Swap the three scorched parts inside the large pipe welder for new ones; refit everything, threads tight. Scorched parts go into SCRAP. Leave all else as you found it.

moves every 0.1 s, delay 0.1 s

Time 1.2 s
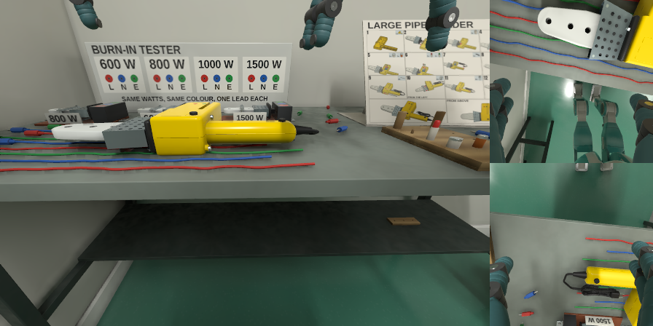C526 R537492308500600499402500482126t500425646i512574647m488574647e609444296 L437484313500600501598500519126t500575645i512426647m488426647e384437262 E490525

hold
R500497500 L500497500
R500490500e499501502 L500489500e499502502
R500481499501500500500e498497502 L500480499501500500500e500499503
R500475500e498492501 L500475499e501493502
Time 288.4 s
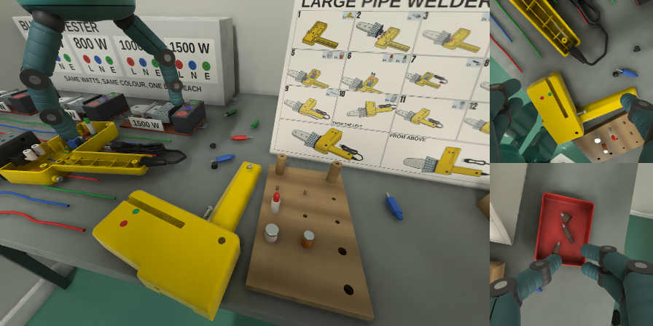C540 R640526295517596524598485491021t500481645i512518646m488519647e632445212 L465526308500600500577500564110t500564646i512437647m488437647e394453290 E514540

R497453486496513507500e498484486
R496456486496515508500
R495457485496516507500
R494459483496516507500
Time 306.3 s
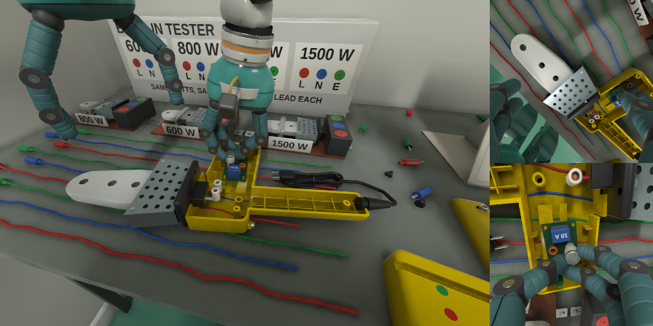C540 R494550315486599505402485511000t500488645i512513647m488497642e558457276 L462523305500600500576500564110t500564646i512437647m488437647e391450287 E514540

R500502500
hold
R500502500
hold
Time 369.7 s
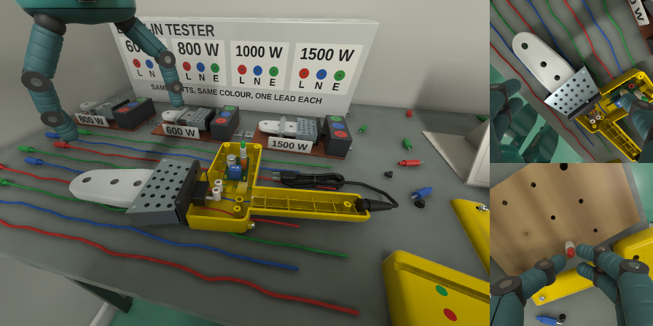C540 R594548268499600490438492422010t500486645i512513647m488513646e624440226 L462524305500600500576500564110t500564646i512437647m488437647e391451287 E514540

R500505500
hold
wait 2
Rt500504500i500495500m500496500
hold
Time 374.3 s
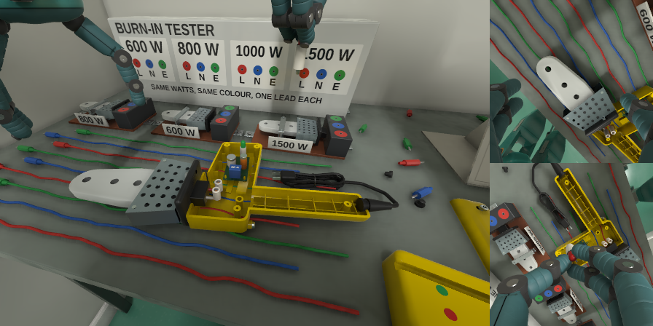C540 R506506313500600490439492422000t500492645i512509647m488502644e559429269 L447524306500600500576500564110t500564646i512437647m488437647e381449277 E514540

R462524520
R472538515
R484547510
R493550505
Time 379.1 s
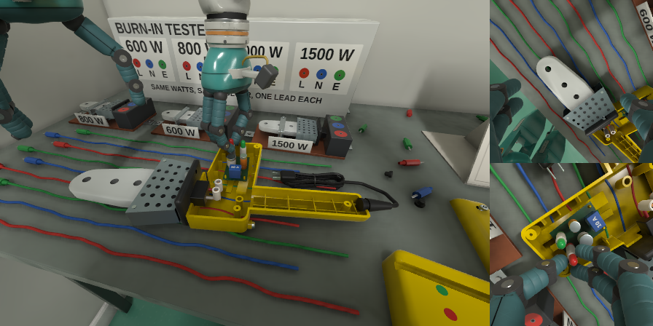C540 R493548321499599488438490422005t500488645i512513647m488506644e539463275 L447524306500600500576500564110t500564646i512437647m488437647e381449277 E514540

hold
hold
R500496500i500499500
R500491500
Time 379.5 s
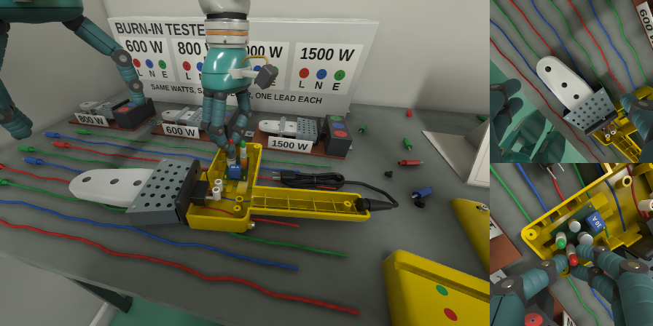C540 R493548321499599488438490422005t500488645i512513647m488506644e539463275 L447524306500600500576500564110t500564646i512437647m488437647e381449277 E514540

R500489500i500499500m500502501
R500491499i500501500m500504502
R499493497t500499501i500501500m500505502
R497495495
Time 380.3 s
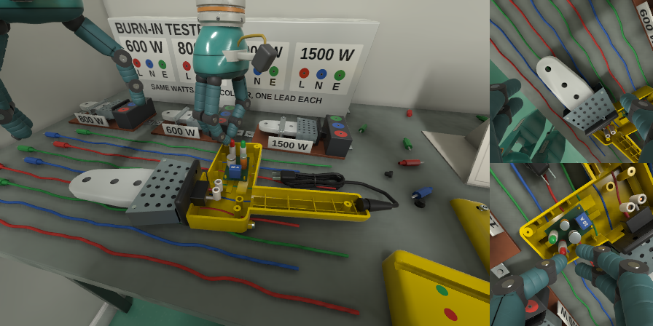C540 R491542318499599489438491422009t500487646i512513647m488512646e541456275 L447524306500600500576500564110t500564646i512437647m488437647e381449277 E514540

R500503498m500501500
R501503499
R502505499t500499500
R502506498
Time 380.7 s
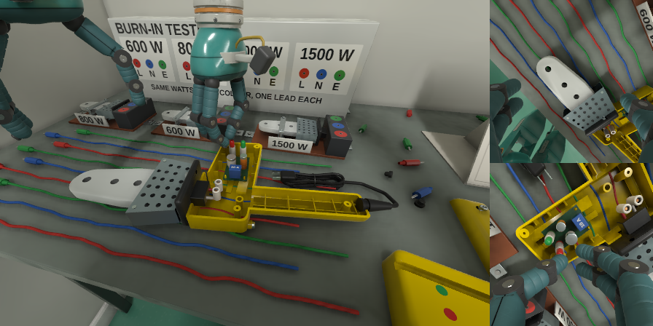C540 R491543317499599490438491422008t500488645i512513647m488512646e541456275 L447524306500600500576500564110t500564646i512437647m488437647e381449277 E514540

R502507497t500497501
R502508497
R502507498t500494503
hold
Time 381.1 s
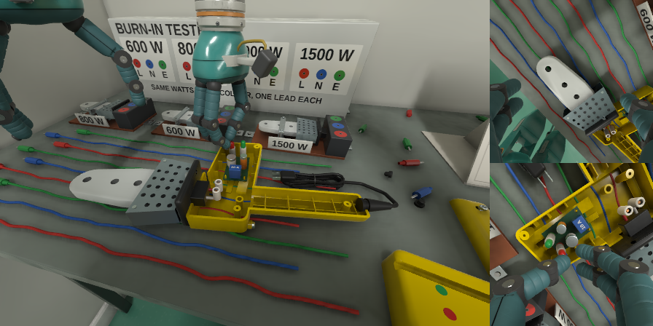C540 R492543317499600490438492422005t500491643i512513647m488512646e542456275 L447524306500600500576500564110t500564646i512437647m488437647e381449278 E514540

Rt500492504
Rt500491504
Rt500490505
R501507499t500490505
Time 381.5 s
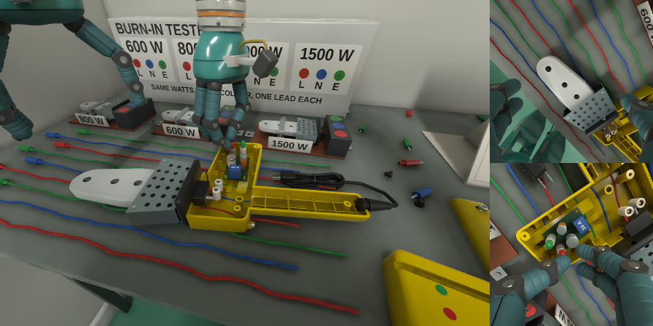C540 R492543317499600490438492422006t500490643i512513647m488512646e542456275 L447524306500600500576500564110t500564646i512437647m488437647e381449278 E514540

R502507500t500489505
R502508501
R502508501t500489504
Rt500489504
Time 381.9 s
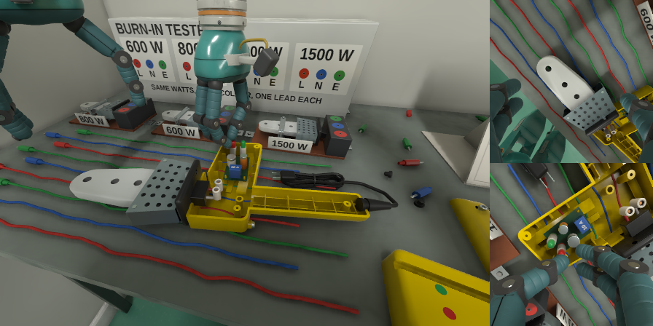C540 R492543318499600490438492422007t500488645i512513647m488512646e542456275 L447524306500600500576500564110t500564646i512437647m488437647e381449278 E514540

Rt500489504
Rt500493502
Rt500500501
R500499500t500506498
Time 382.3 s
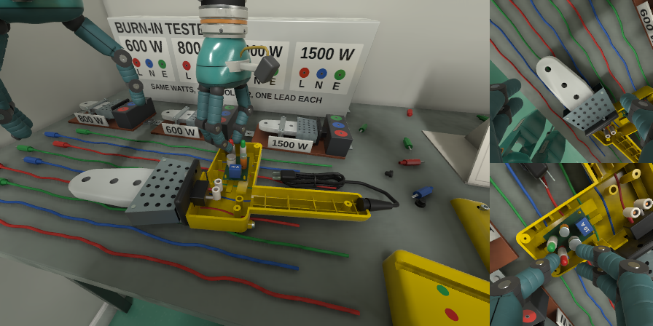C540 R493545317499599490438491422018t500478648i512513647m488512646e542457275 L447523306500600500576500564110t500564646i512437647m488437647e381449277 E514540

Rt500508497
R500500500
R500495500t500506498
R499489499t500505498
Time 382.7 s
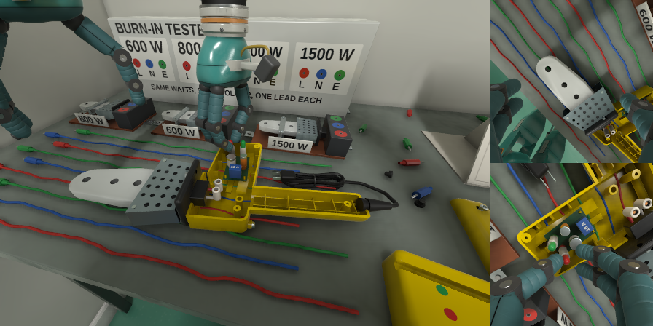C540 R493544318499599489438491422012t500483646i512513647m488512646e542457275 L447524306500600500576500564110t500564646i512437647m488437647e381449277 E514540

R499487499t500505498
R500488500t500501499
R500489500t500499500
R500489500
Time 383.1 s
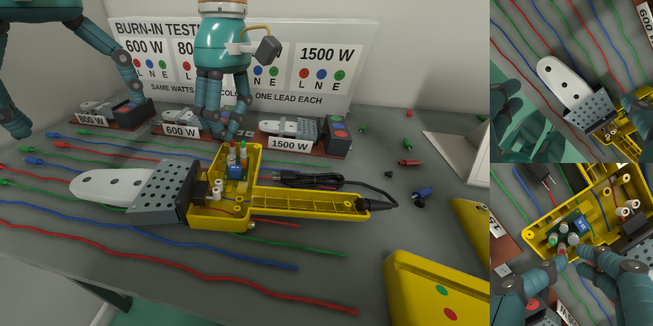C540 R493539318499599490438491422008t500488645i512513647m488512646e543453275 L447524306500600500576500564110t500564646i512437647m488437647e381449277 E514540

R500493500t500499501
hold
hold
hold
hold
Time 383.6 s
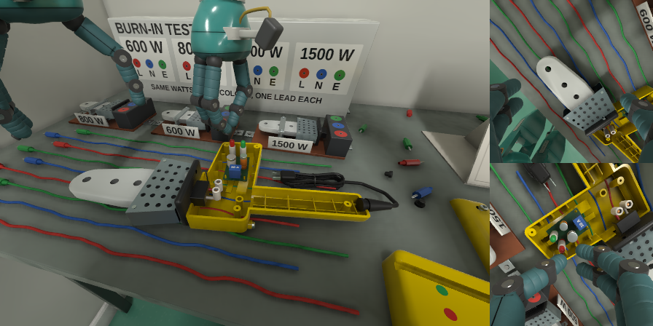C540 R492536317499599489438491422009t500486646i512513647m488512646e543452275 L447524306500600500576500564110t500564646i512437647m488437647e381449277 E514540

hold
R498504497t500493500i500506500m500507500
R496508495
R496510496
R497509498t500498500
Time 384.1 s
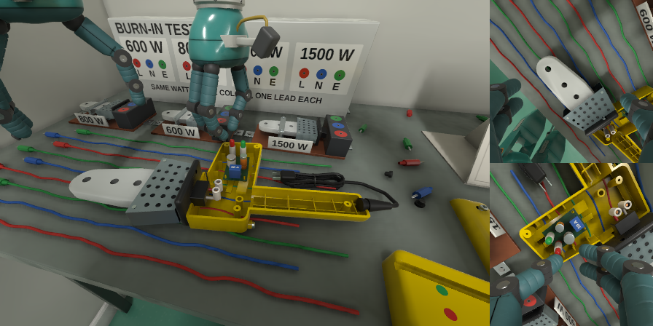C540 R491539316499599489438491422021t500480646i512518647m488518646e543453275 L447524306500600500576500564110t500564646i512437647m488437647e381449277 E514540

R499508499
R500506499
R500504500
hold
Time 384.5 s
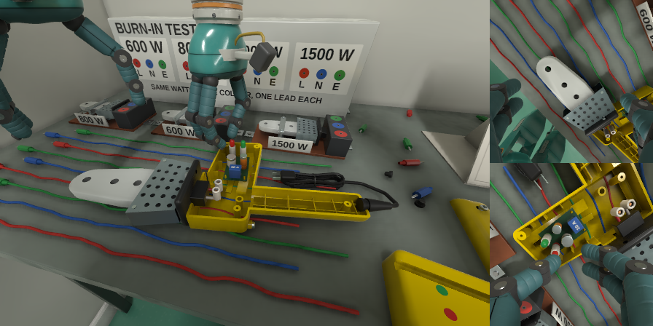C540 R491542316499599489438491422022t500480646i512519647m488519646e542455275 L447524306500600500576500564110t500564646i512437647m488437647e381449277 E514540

hold
hold
R500502499
R500504499
R501505499
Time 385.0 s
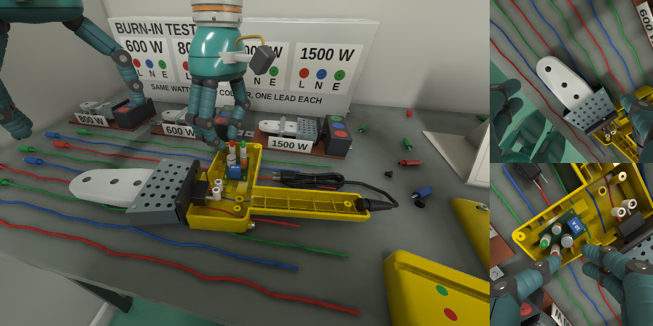C540 R491542316499599490438491422022t500481645i512519647m488519646e542455275 L447524306500600500576500564110t500564646i512437647m488437647e381449277 E514540

R501506499
hold
Rt500497501
R500505499
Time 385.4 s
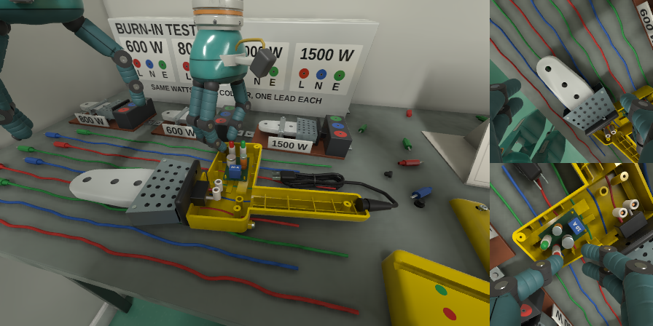C540 R491543316499600490438492422020t500482644i512519647m488519646e542455275 L447524306500600500576500564110t500564646i512437647m488437647e381449278 E514540

Rt500496502
R500505499t500495502
R500506499
R500507499t500494502
R501508499
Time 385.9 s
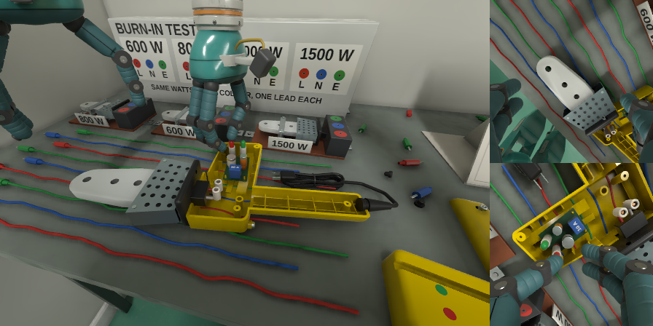C540 R491543316499600490438492422020t500482644i512519647m488519646e542455275 L447524306500600500576500564110t500564646i512437647m488437647e381449278 E514540

R501509499t500494503
Rt500493503
Rt500493503
Rt500493503
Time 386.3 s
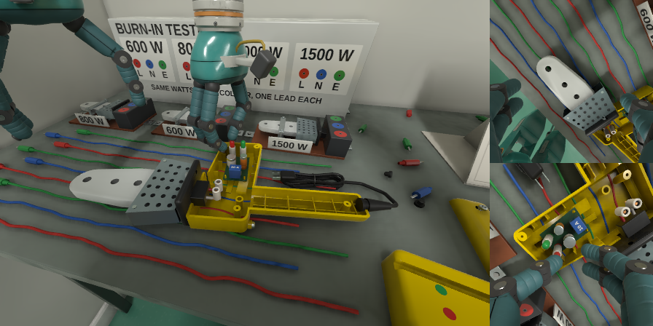C540 R491543316499600491438492422021t500481645i512519647m488519646e542455275 L447524306500600500576500564110t500564646i512437647m488437647e381449278 E514540

hold
Rt500492503
R500510498
R500511497t500492504
R501512497
R501513497
R500514497
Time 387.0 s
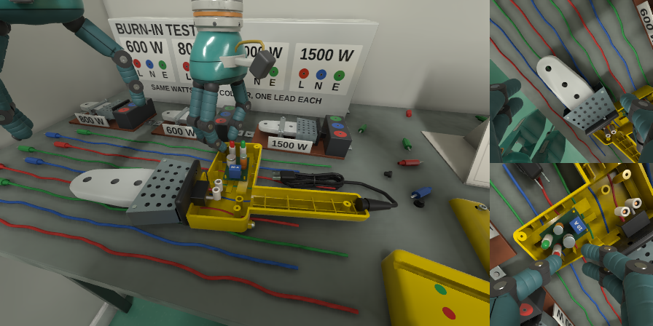C540 R491543316499600492438493422021t500482645i512519647m488519646e542455275 L447524306500600500576500564110t500564646i512437647m488437647e381449278 E514540

Rt500491504
R500501501500500500500m500499500
Rt500490504
Rt500495501 L500499501
Rt500501499
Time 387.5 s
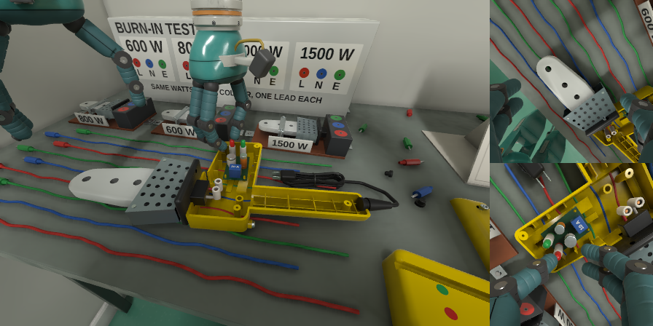C540 R491543317500600492438494422029t500473649i512519647m488519646e542455275 L447524306500600500576500564110t500564646i512437647m488437647e381449278 E514540

R500499499t500506497
R500498500t500507497
R500496500t500505498
R500494500
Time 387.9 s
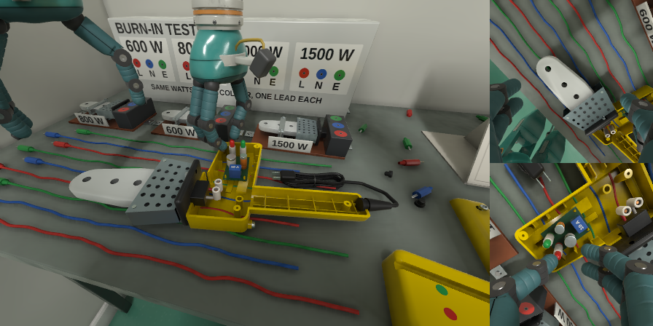C540 R491542317499600492437493422023t500479646i512519647m488518646e542454275 L447524306500600500576500564110t500564646i512437647m488437647e381449278 E514540

R500493500
R500494500
hold
hold
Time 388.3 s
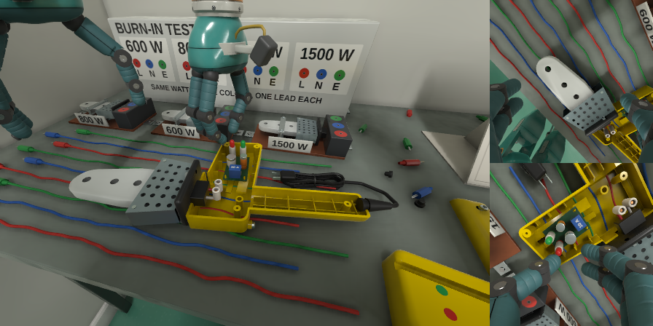C540 R491539317499600492438493422022t500480645i512519647m488518646e543452275 L447524306500600500576500564110t500564646i512437647m488437647e381449277 E514540

hold
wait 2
R501502500
hold
hold
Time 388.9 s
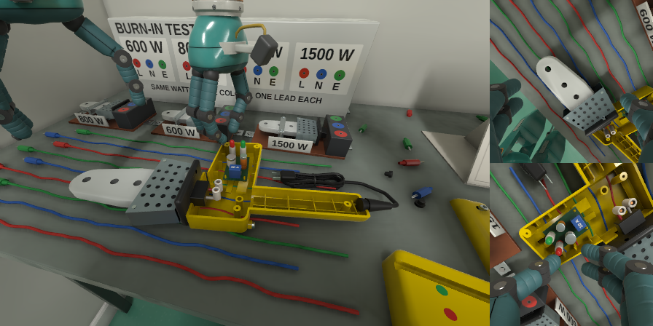C540 R492540317499600492438493422022t500480645i512519647m488518646e543453275 L447524306500600500576500564110t500564646i512437647m488437647e381449277 E514540

hold
R500502502t500501500i500499500
R501505504499500500500t500511496i500491497m500492497
R502506505t500503500i500496500m500497500
R502505506t500510497i500492498m500492498
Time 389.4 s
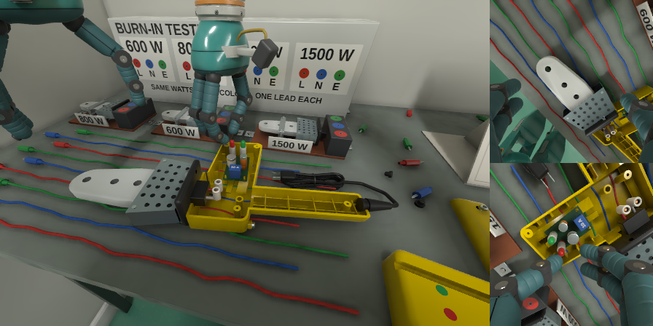C540 R492541318499600491438492422012t500485644i512514646m488514645e542455275 L447524306500600500576500564110t500564646i512437647m488437647e381449278 E514540

R502505506t500521489i500483493m500483493
R502506505499500501500t500503500i500498500m500498500
R501506504t500493504i500505503m500505503
R500507502i500509504
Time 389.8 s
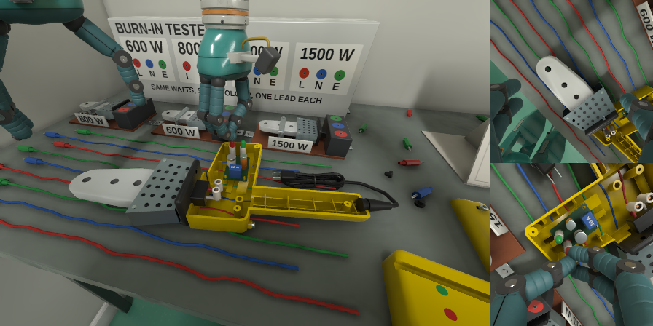C540 R493544320498599490438491422000t500492642i512509645m488509644e541458275 L447524306500600500576500564110t500564646i512437647m488437647e381449277 E514540

R500507501
R500507501
R500507500
R500506500
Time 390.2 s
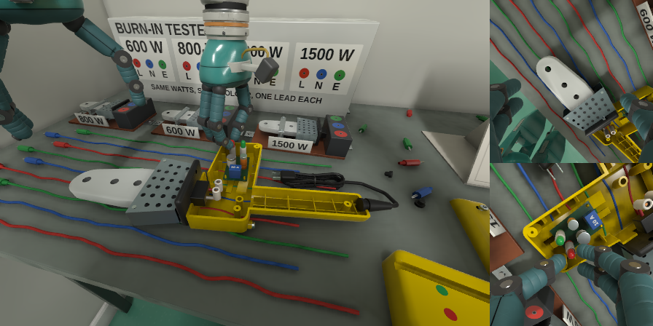C540 R493547321499599490438491422012t500485646i512514647m488514647e540461275 L447524306500600500576500564110t500564646i512437647m488437647e381449277 E514540

R500504500
hold
hold
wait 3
R500499500
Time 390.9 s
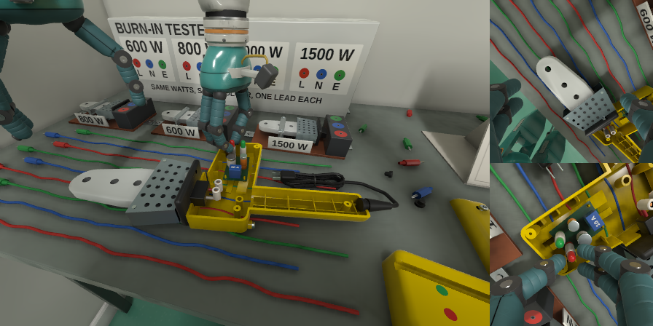C540 R493548321499599490438491422012t500485646i512514647m488514647e540461275 L447524306500600500576500564110t500564646i512437647m488437647e381449278 E514540

hold
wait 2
Rt500505500i500495500m500495500
hold
Rt500505500i500495500m500494500
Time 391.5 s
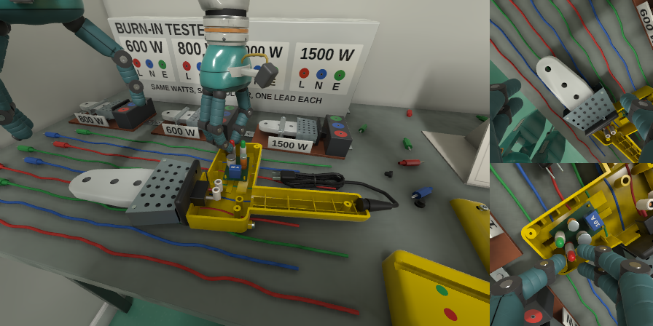C540 R493547321498599490438491422006t500488646i512511647m488511647e540461275 L447524306500600500576500564110t500564646i512437647m488437647e381449277 E514540

Rt500505500i500494500m500494500
Rt500501500i500499500m500494500
Rt500503498i500497498m500498498
Rt500506497i500495497m500498498
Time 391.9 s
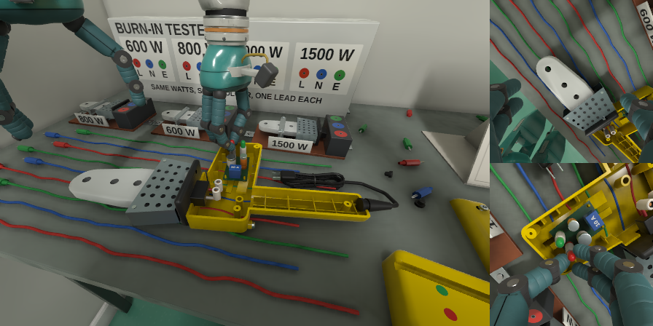C540 R493547321499599490438491422001t500490646i512510648m488506647e540461275 L447524306500600500576500564110t500564646i512437647m488437647e381449277 E514540

Rt500509495i500492496m500497497
Ri500493497
R500500500t500508497i500492497m500497499
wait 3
R500499500
R500498500
R500497501
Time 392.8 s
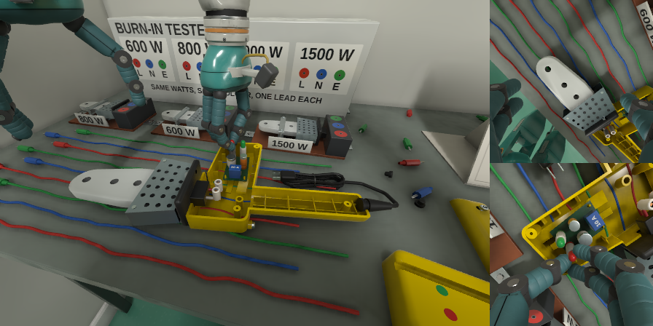C540 R493547321499599490438491422000t500492645i512510647m488503644e540461275 L447524306500600500576500564110t500564646i512437647m488437647e381449277 E514540

hold
hold
hold
R500500500t500504498i500495498
R500501500t500499500i500499500m500499500
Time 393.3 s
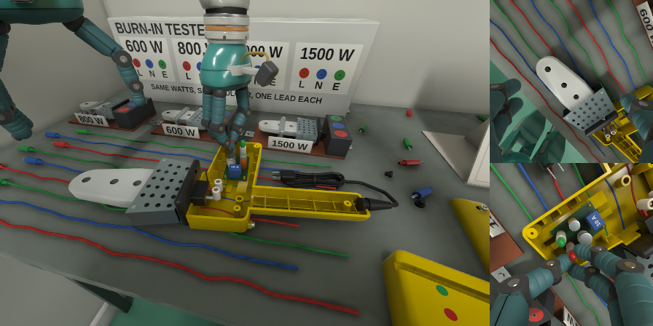C540 R493547321498599490438491422000t500492645i512510647m488503644e540461275 L447524306500600500576500564110t500564646i512437647m488437647e381449277 E514540

R500501500t500498500i500502500m500502500
Rt500497500i500503500m500503500
Rt500496500i500504500m500505500
Rt500495500i500504500m500507501
